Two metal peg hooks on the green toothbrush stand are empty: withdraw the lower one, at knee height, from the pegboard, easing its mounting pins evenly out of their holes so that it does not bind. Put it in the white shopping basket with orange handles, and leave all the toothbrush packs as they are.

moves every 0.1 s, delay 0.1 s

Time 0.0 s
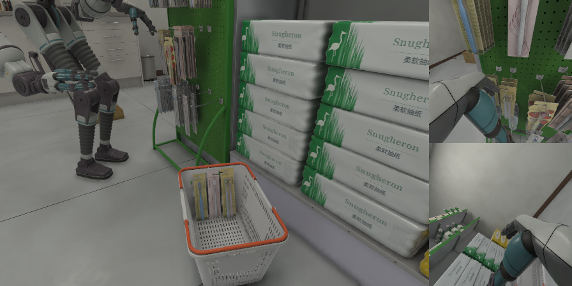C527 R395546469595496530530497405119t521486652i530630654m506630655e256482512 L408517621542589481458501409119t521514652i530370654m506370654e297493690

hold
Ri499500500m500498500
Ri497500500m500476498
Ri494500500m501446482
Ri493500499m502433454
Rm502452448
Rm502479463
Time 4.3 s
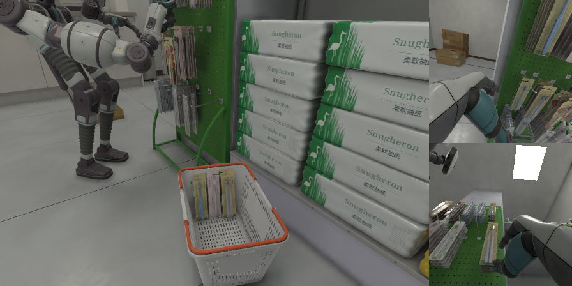C527 R459497530547488587515403478016t521533653i523584655m508555593e329497494 L374524660556571458435506424119t521514652i530370654m506370654e307431757

R499507500e500505498 L499506500500500501500e501504500
R499512500e499509495 L498509500e500506500
R499516500e498514494 L498513500e498509499
R500515500500500500500e499516494 L499515500500500500500e497512498
R499519500e498520494 L499519501e497515498
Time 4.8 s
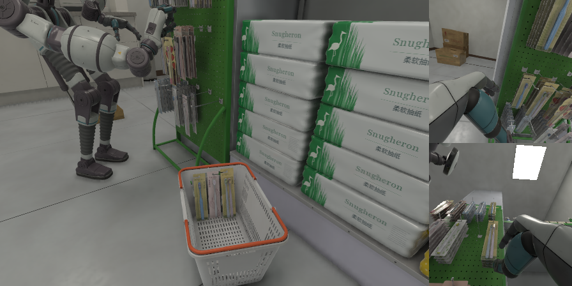C527 R459502530547488587515403478017t521532653i523584655m508555593e329502492 L373529660555572458435506424119t521514652i530370654m506370654e307435756

R499523500e499523494 L500521501e497517498
R500525500e500524495 L500524500e496520497
R501526500e502523496 L500527499e495522495
R500527500e501523497 L500528500e494522495
R500525500e501523497 L500525500e495521496
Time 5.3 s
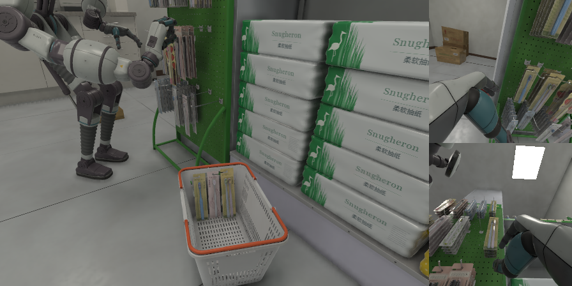C527 R459515530547488587515404478017t521532653i523584655m508555593e329514490 L373541660555572458435506424119t521514652i530370654m506370654e304446754

R500521500e500522497 L500522501e498519498
R501521500e500521497 L501521500e498518498
R500522500e500521498 L501522500e497519498
R500522500e501521498 L500523500e497520497
R500521500e500520498 L500521500e497518498
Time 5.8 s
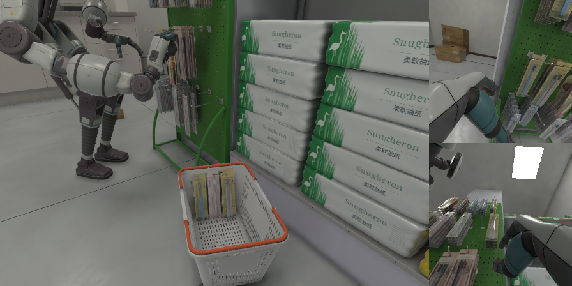C527 R459527530547488587515404478017t521532653i523584655m508555593e329525489 L373553660555572458435506424119t521514652i530370654m506370654e303455753

R501520500e500520498 L500520500e498517498
R501521500e501520498 L500521500e497518497
R500521500e501520498 L500522500e497519497
R500521500e500520498 L500521500e497518497
R500522500e501520498 L501522500e497519497
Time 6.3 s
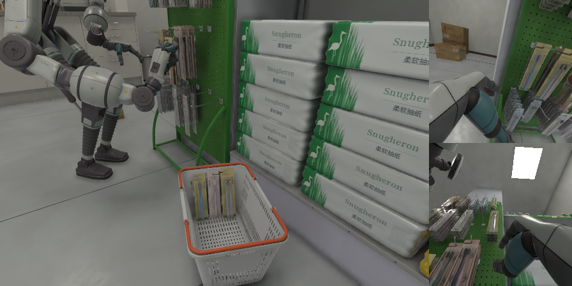C527 R459537530547488587515404478017t521532653i523584655m508555593e330535488 L373564660555572458435506424119t521514652i530370654m506370654e302465751

R500523500e501520498 L500522500e497519497
R500522500e501520498 L500522500e498519497
R500521500e501520498 L500521500e499518498
R501521500e501520498 L501521500e499519497
R500523500e501521498 L501523500e498519496
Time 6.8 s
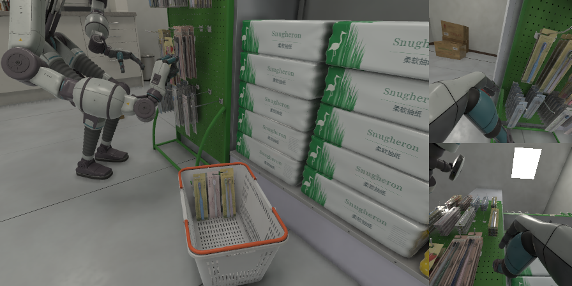C527 R459548530547488587515404478017t521532653i523584655m508555593e330545487 L373575660555572458435506424119t521514652i530370654m506370654e300474750

R500523499e501521498 L500523500e498519496
R500523499e500521498 L500522500e498519497
R500523500e501522498 L500523500e498519497
R500523501e500522498 L500523500e499519497
R500523500e501522498 L500524500e499519497
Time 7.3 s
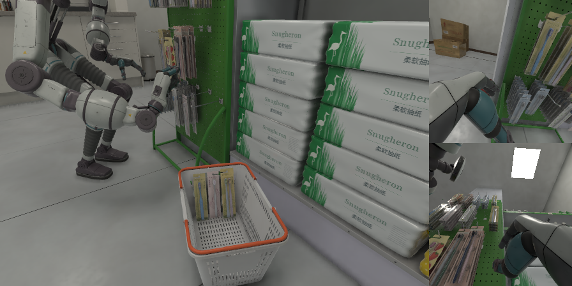C527 R459560530547488587515404478017t521532653i523584655m508555593e330556486 L373586660555572458435506424119t521514652i530370654m506370654e299484748

R501522500e501521497 L500522500e499518497
R501523500e501522497 L500523500e499519496
R500523500e501522497 L500522500e499519497
R500522500e500522497 L500522500e500518497
R500521500e500522497 L500521500e500517497
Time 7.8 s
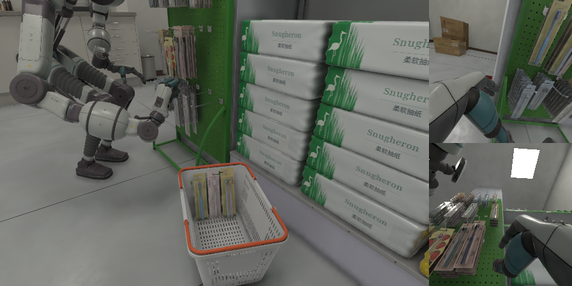C527 R459571530547488587515404478017t521532653i523584655m508555593e331566484 L373598660555572458435506424119t521514652i530370654m506370654e299493747

R500522500e500522497 L500522500e499518496
R500522499e500522497 L500522500e500518496
R500521499e500522496 L500521500e500517497
R500522500e500522496 L500522500e500518496
R500521500e500522496 L501521500e499518496
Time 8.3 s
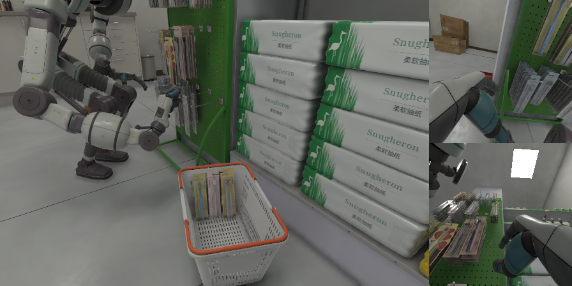C527 R459582530547488587515404478017t521532653i523584655m508555593e331578482 L373609660555572458435506425119t521514652i530370654m506370654e299502745

R501520500e501522496 L501521500e499517496
R501521500e501522496 L501521500e499517495
R500521500e501522495 L500522500e498517494
R500519500500500499500e500521494 L500520500e498516495
R500515500e499520493 L500516500e499513496
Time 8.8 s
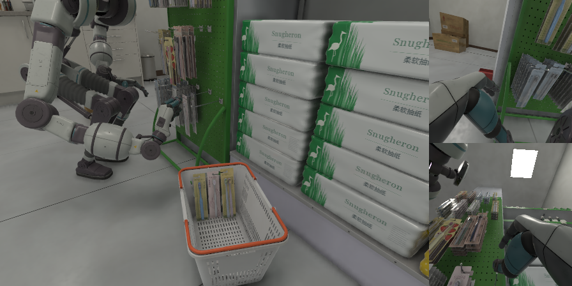C527 R459593530547488587515404478017t521532653i523584655m508555593e331588480 L373620660555572458435506424119t521514652i530370654m506370654e298511742

R500512500e499516495 L501512500500500499500e498510496
R500508500e499510496 L500509500e495506495
R500505500e501504497 L500506500e493503494
R500503500 L500503500e494500496
Re500500500 Le497500498
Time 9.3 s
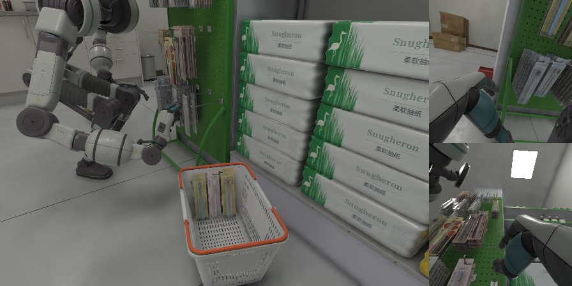C527 R459597530547487587514403478017t521532653i523584655m508555593e331593478 L374624660556572458435506425119t521514652i530370654m506370654e296513740

hold
hold
hold
R503501502
R507501506
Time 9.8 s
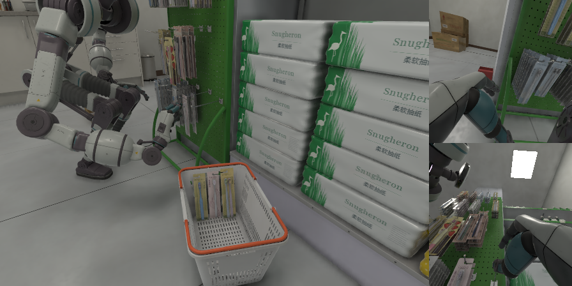C527 R459597530547487587514403478017t521532653i523584655m508555593e331593478 L374624660556572458435506425119t521514652i530370654m506370654e296513740

R512502510
R516503514t500502500i500499500
R521503517t500505500i501496500
R525503520
R528502522500500500500t500504500i500496500
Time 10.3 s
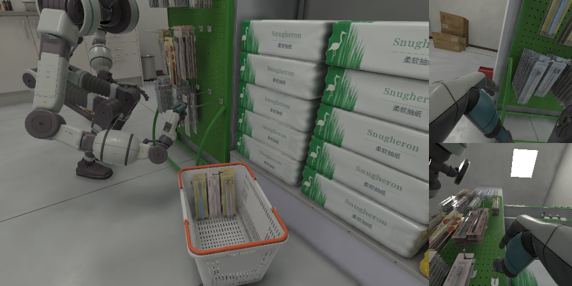C527 R467598537547487587514403478013t522535653i523582655m508555593e340597483 L374624660556572458435506424119t521514652i530370654m506370654e296513740

R529502523t500503500i500496500
R529500522t500501500i500498500m500500499
R527500521t500499500i500500501m500499500
R526500520t499500500i500499500m500499500
R525500519t500504499i501495499m500500498
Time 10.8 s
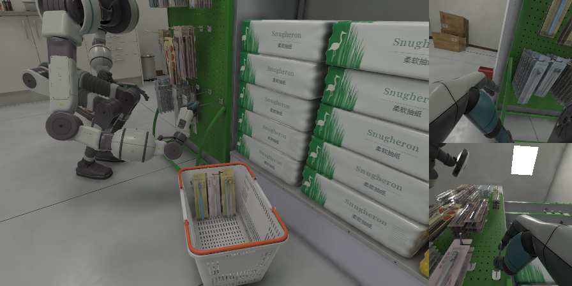C527 R481598548547487587514403478008t522538653i523579655m509554593e353601490 L374624660556572458435506424119t521514652i530370654m506370654e296513740

R522499517t500499500i500498499m500501500
R518499514t500502499i500496499m500500499
R512500509t500503499i500496499m500500496
R508500506
R504500503m500500496
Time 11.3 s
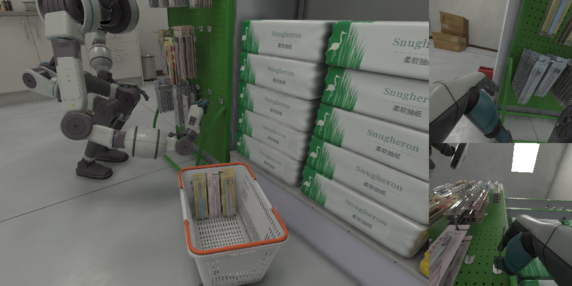C527 R490598555547487587514403478002t522541652i524572654m509554589e361603494 L374624660556572458435506424119t521514652i530370654m506370654e296513740

Rm500500496
Rt500497502i499506502m500500503
Rm500502504
Rt500497501i499505501
R500500500m500500503
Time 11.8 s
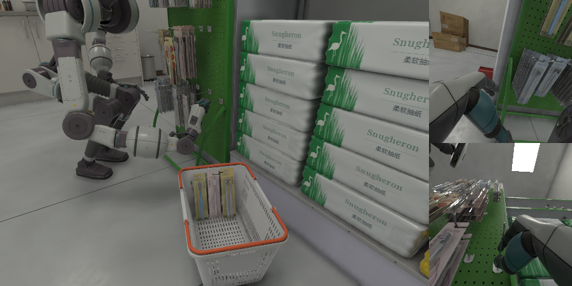C527 R491598555547487587514403478006t521540653i524577655m509555590e361603495 L374624660556572458435506424119t521514652i530370654m506370654e296513740

Rm500499502
hold
R501500499m500499501
R501499499
hold
hold
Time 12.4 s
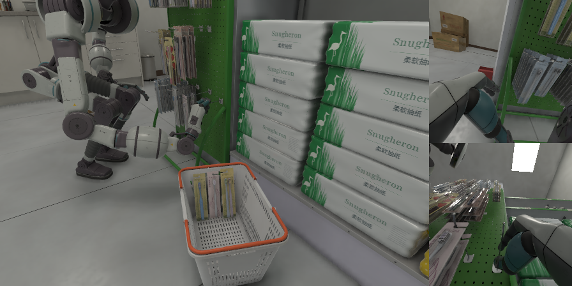C527 R491598555547487587514403478006t521539653i523577655m509554593e361603495 L374624660556572458435506424119t521514652i530370654m506370654e296513740

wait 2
R500500499t500501500i500499500
Rt500504500i501495500
hold
Rt500504500i501495500
Rt500504500i500495500
Rt500504500i500495500
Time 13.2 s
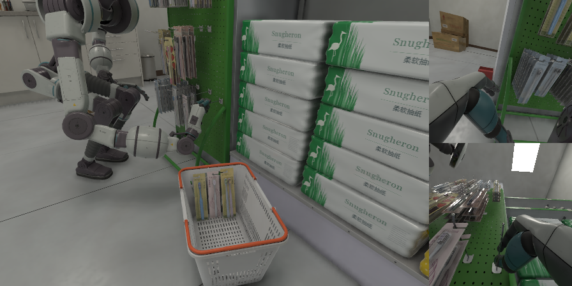C527 R491598555547487587514403478000t522543653i524572655m509554593e361602494 L374625660556572458435506424119t521514652i530370654m506370654e296513740

Rt499504500i500495500
Rt500504500i501495500
Rt500502500i500500499
Rt501502499i501496498m500500499
Rt501505498i501493497m500500496
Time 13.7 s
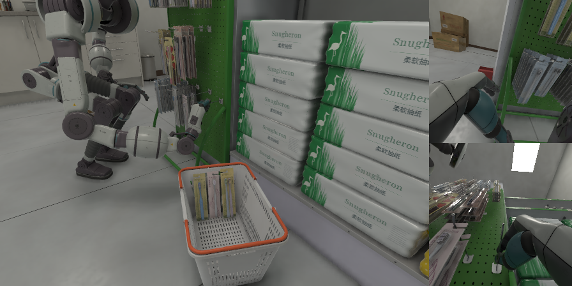C527 R491598555547487587514403478000t521547654i525568655m509554593e361602494 L374624660556572458435506424119t521514652i530370654m506370654e296513740

hold
Rm500500496
Rm500500496
Rt500502499i500497499m500500499
Rt500500501i500501500m500500502
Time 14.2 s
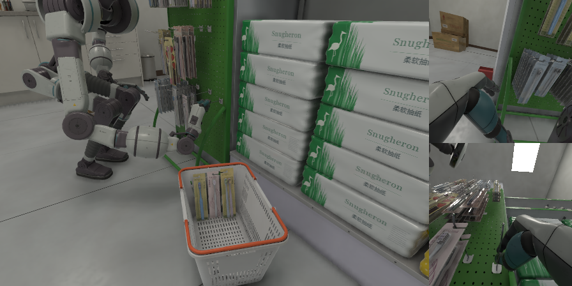C527 R492598555547487587514403478000t522547653i525567655m509554587e361602494 L374625660556572458435506424119t521514652i530370654m506370654e296513740

Rt500499500
hold
Rt500499500i500501500
Rt500498500
Rt500495500i499505500
Ri499506500m500500502
Rt500496500m500500503
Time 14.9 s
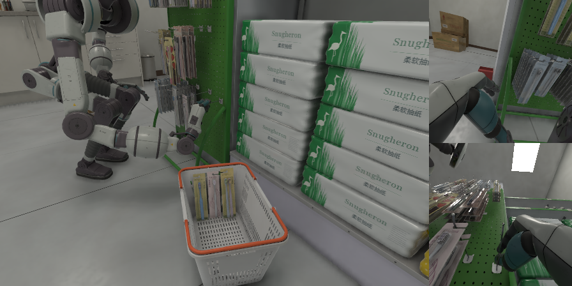C527 R491598555547487587514403478000t521543653i524572655m509554589e361602494 L374625660556572458435506424119t521514652i530370654m506370654e296513740

hold
hold
Rm500500501
hold
R500500501
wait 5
Rt500501500i500498500
Rt500505500i501494500
hold
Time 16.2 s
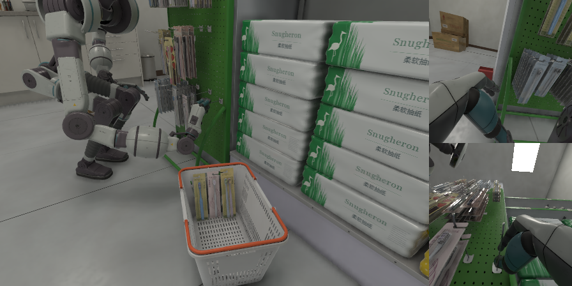C527 R491598555547487587514403478003t521541653i524575655m509554593e361603495 L374625660556572458435506424119t521514652i530370654m506370654e296513740

Rt500504500i501494500
Rt500504500i500494500
Rt500504500i500495500
Rt500504500i500499499
R499500501t500501499i501495498
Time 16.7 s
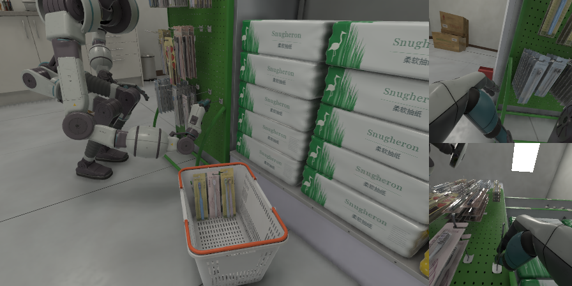C527 R491598555547487587514403478000t521547653i524568656m509554593e361602494 L374624660556572458435506424119t521514652i530370654m506370654e296513740

Rt500505498i501492497m500500497
Rt501506498m500499496
R500501500
Rm500500496
R500501500500500501500m500500496
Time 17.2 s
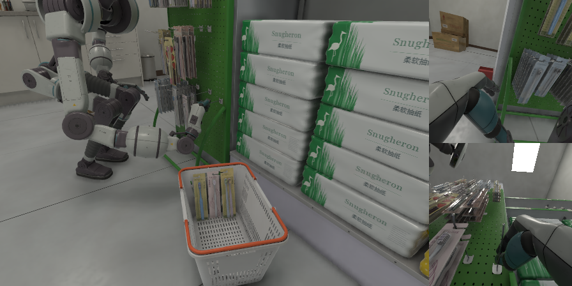C527 R491597555547487587514403478000t521546653i525565655m509553589e361602494 L374625660556572458435506424119t521514652i530370654m506370654e296513740

R500500501499500502500
R499497500497500504500i501496499m500500496
R499494500495500506500
R499491499494500508500
R499489499493500510500t502507498m500501498
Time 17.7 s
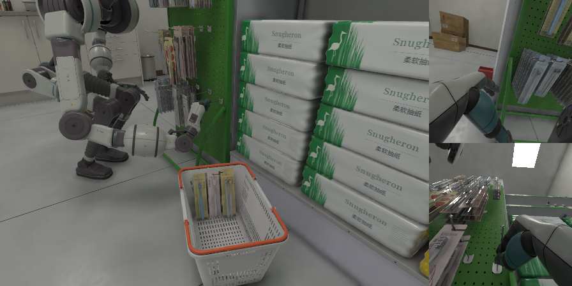C527 R491596555548494588520404482000t521545654i525565655m509554583e358600489 L374625660556572458435506424119t521514652i530370654m506370654e296513740

R500488499493500511500
R500487500493500511500
R501487500492500511500
R501487500492500511500
R502487500492501512500
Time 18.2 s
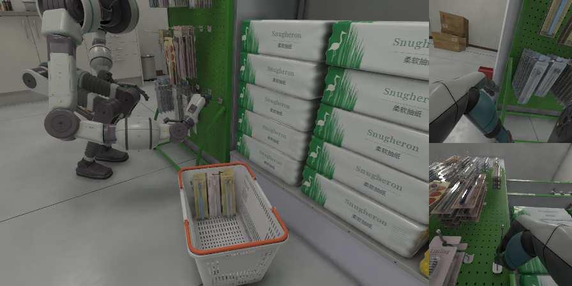C527 R491591555546514587538408495000t521545654i525565655m509555582e354592475 L374625660556572458435506424119t521514652i530370654m506370654e296513740

R502487501492500512500
R502487501492500511500
R502489500493500509500
R502492500495500507500
R501494500496500505500
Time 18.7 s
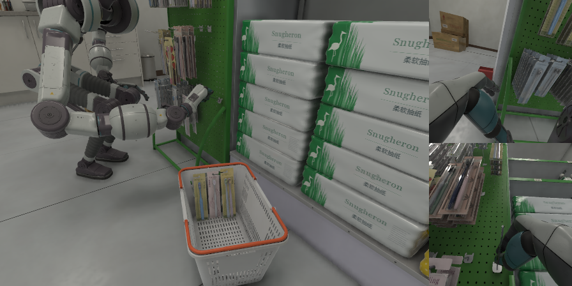C527 R492586556542533584554416506000t521545654i525565655m509555582e357581460 L374625660556572458435506424119t521514652i530370654m506370654e296513740

hold
R500498500499500501500
hold
hold
Rt503508498m500501499
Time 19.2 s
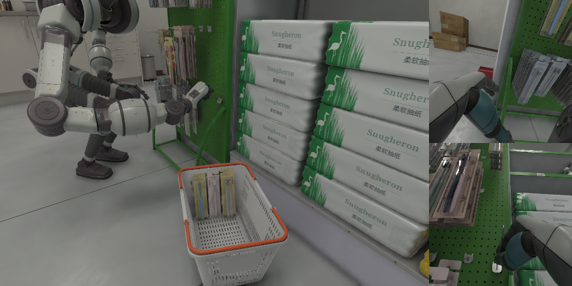C527 R492585556541537583557419508000t521545654i525565655m509555581e358578458 L374625660556572458435506424119t521514652i530370654m506370654e296513740

hold
R501498500499500501500
R501496500498500503500
R502493501496500505500
R503492502495500508500
R505488503494500509500
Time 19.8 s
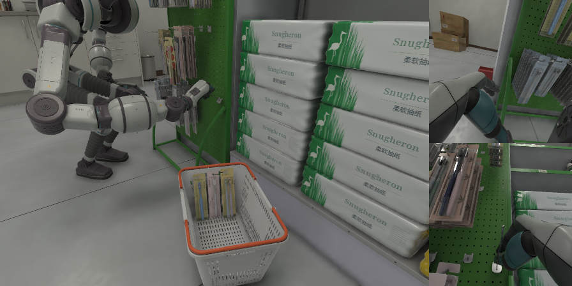C527 R493583557538543582563423512000t522545654i525565655m509556581e361572452 L374624660556572458435506424119t521514652i530370654m506370654e296513740

R505488502493500510500
R505489502493500510500
R505490502493500509500
R504492502494500508500
R503492502494500507500
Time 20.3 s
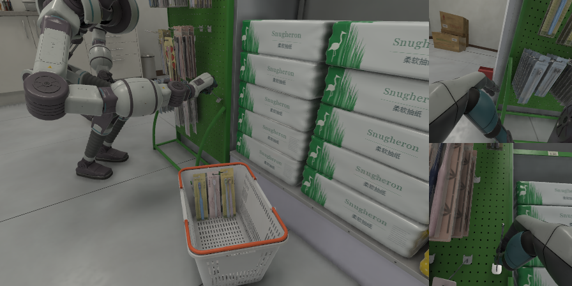C527 R495579558530557576574435519000t522546654i525565655m509556581e374551440 L374625660556572458435506424119t521514652i530370654m506370654e296513740

R503493502495500507500
R504493501495500507500
R503494501495500507500
R502494500495500507500
R500496499495500507500
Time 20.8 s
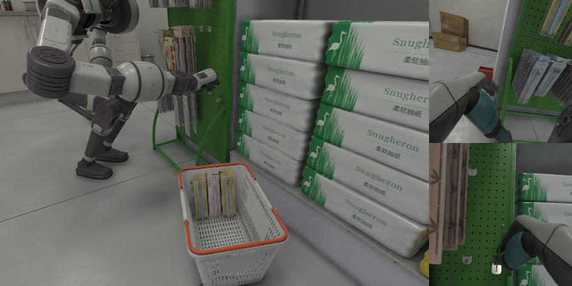C527 R497577559523566571581447524000t522546654i525565655m509556581e386532435 L374625660556572458435506424119t521514652i530370654m506370654e296513740

R498497497495500506500
R494499495496499504500
R490501492498499503500
R486502488499500502500
R482502484499500501500
